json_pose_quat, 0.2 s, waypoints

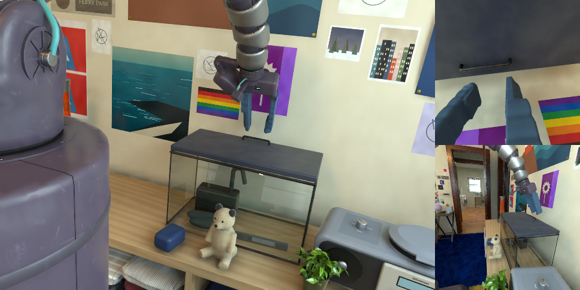R 791 -105 294, 48 3 -88, -6 100 0, 45. Camera -211 -338 557, 90 30 -31, 34 -93 10
{"arm": {"position": [0.791, -0.105, 0.294], "rotation": [0.247, -0.027, 0.969, 0.008], "gripper": 0.045}}

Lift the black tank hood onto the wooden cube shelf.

{"arm": {"position": [0.796, -0.107, 0.274], "rotation": [0.248, -0.027, 0.968, 0.006]}}
